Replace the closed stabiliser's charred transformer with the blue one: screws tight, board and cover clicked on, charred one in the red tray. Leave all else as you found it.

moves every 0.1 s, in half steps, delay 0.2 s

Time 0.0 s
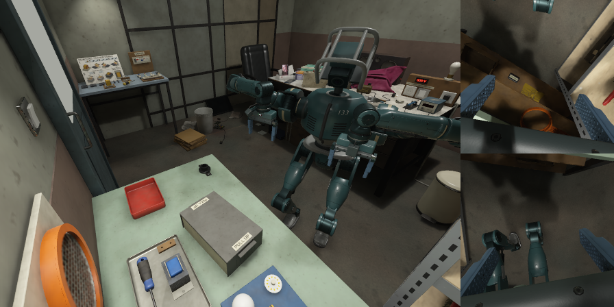C534 R530625468500600501421499561110e502582537 L600626406499600500579500439110e674583390

hold
R500496500 L500496500
R500486500e500486500 L500486500e500486500
R500472500e500470500 L500472500e500470500
R500458500e500460500 L500458500e500460500
R500450500e501456498 L500450500e499456502
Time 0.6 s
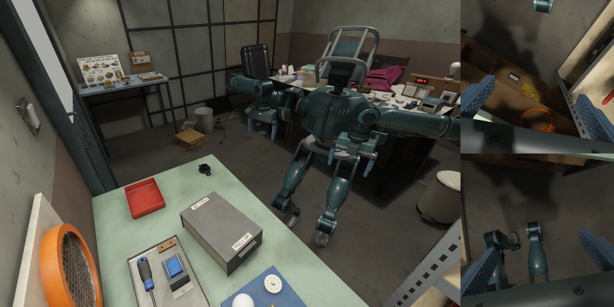C534 R530621468500600501421499561110e502579537 L600623406499600500579500439110e674579390

R500452500e501456498 L500452500e499456502
R500456500e500456500 L500456500e500458500
R500458500e500458500 L500458500e500460500
R500458500e500460500 L500458500e500458500
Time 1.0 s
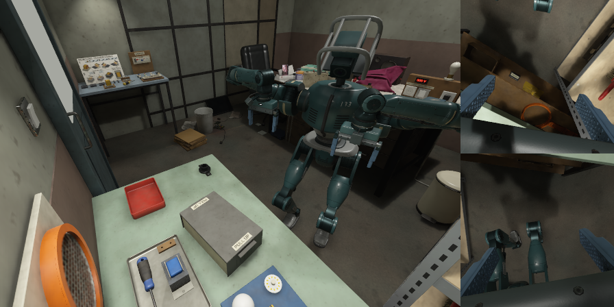C534 R530611468500600501421499561110e502569536 L600612406499600500579500439110e674570390

R500460500e500460500 L500460500e500458500
R500460500e500460500 L500460500e500460500
R500462500e500460500 L500462500e500462500
R500462500e500460500 L500462500e500462500
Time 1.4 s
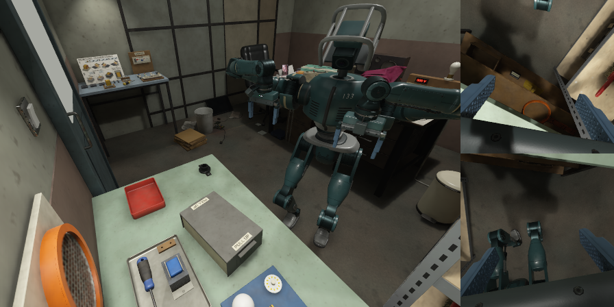C534 R530602468500600501421499561110e502560536 L600603406500600500579500439110e674561390

R500462500e500462500 L500462500e500460500
R500466500e498462499 L500466500e500462500
R500478500e498468501 L500476500e501468498
R500490500
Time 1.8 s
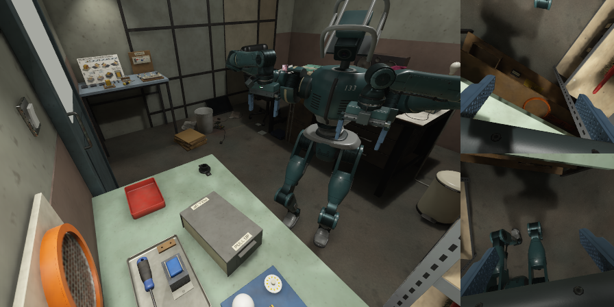C534 R530594468500600501421499561110e502552536 L600595406499600500579500439110e674552390

hold
hold
hold
hold
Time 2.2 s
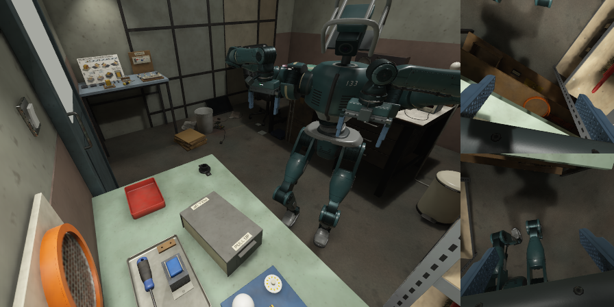C534 R530593468500600501421499561110e502550537 L600594406499600500579500439110e674551390

hold
B506497498
B516492494
B527487489
B537482485
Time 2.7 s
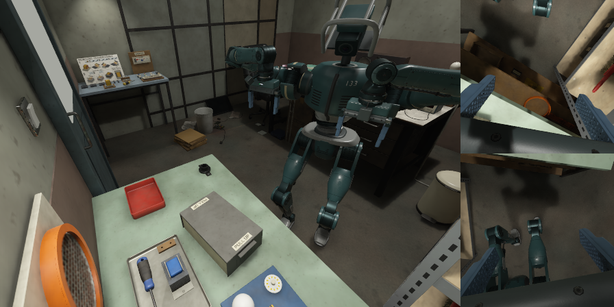C534 R527592468499600500421499562110e500550536 L598594405499600500579501438110e670550388

B545477482
B551474480
B555472478
B557471477
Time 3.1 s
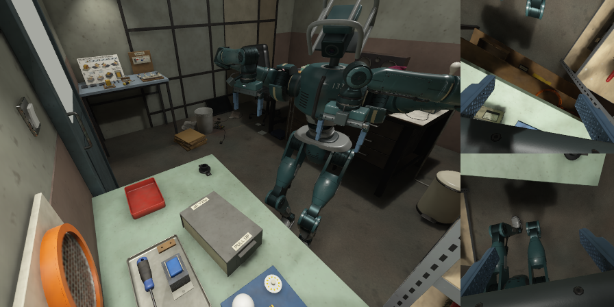C534 R506592464499600500425499566110e482550534 L573594398499600500575500434110e645550377

B557471477
B555472478
B549475481
B544478483
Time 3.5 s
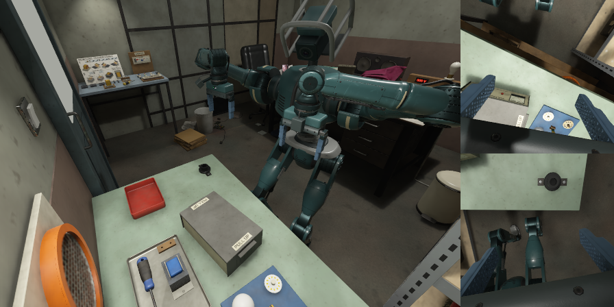C534 R478593461500600501429500571110e460550532 L540594390500600500571500429110e611550365

B534483486
B525488490
B515493494
hold
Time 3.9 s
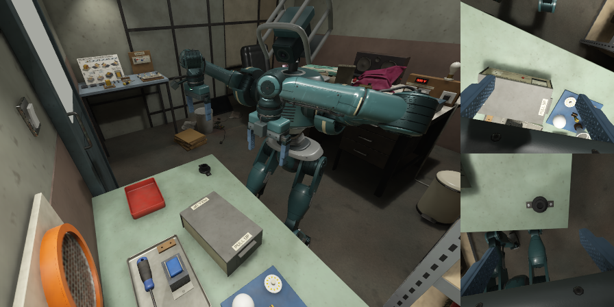C534 R460593460500600501433500574110e445550532 L519594387500600500567500426110e588550358

hold
hold
hold
hold
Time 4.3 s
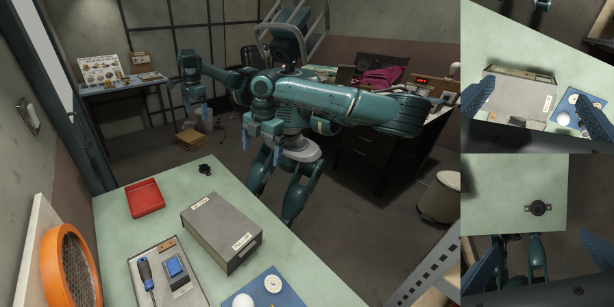C534 R459592460500600501433499574110e444550532 L518594386499600500567500426110e587550358

hold
hold
R500508485500510500500 L500504494500482500500
R500516467500522500497 L497510487500460500500
R502528438500538500500 L493516478500434500500
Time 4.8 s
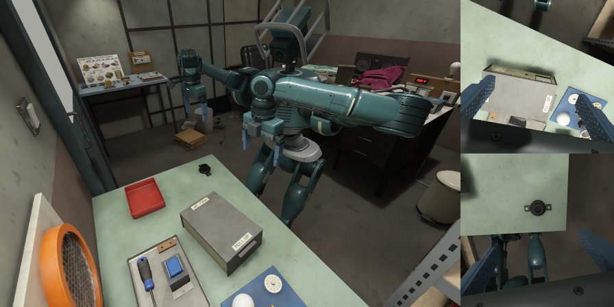C534 R459593459500600501433499575110e444550531 L518594386499600500568500427110e587551357

R504540414500554500496 L493522471500412500497e506496502
R503550400500564500500 L493524465500400500500e508496502
R504552391500570500497 L493524465500396500500e504498501
R504552389498572499500 L493524465500394500500e502498501
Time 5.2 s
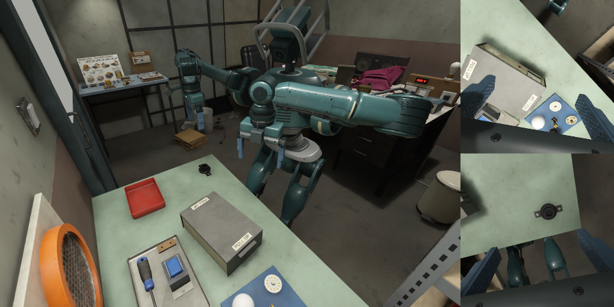C534 R459600445500600501461499592104e443547514 L516598381500600500596500473107e588550358

R504552389498572499497 L492524467500394500497e502498501
R504554391498572499500 L492524467500396500500
R504554389498572499500 L493526465498396499500
R504552389498570501500 L493526465498396499500e498496501
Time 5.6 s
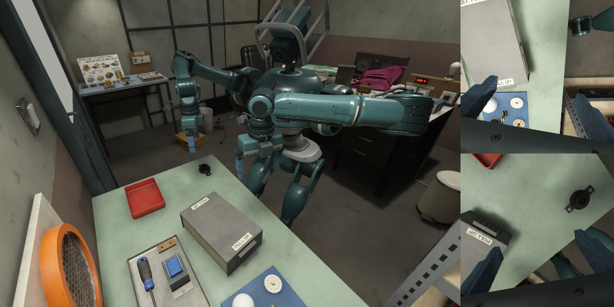C534 R460611421500600501513499599098e446548491 L514603374500600500587500550104e588550358

R503554393499568502496 L492524467500396500500e498494501
R502562412500560500500 L492522469499398502500e496498501
R503570433498548499500 L492524467498396499496e494500500
R501574463498528499500 L492524467498394499500e491498502
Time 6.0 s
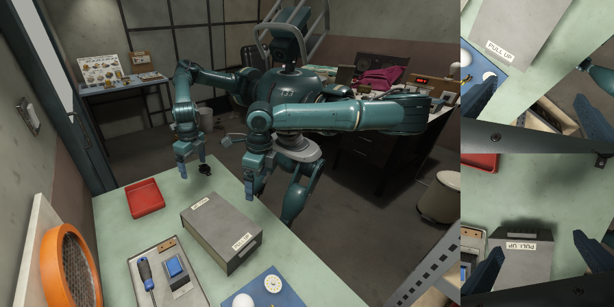C534 R461623398500600501560499580094e455556469 L513608366500600501527500596104e587550358

R500570492 L492524467500398500500e491498502
R499554504 L492524467500396500500
R499532504 L492524467498396499500
R499514502 L492524467498396499500
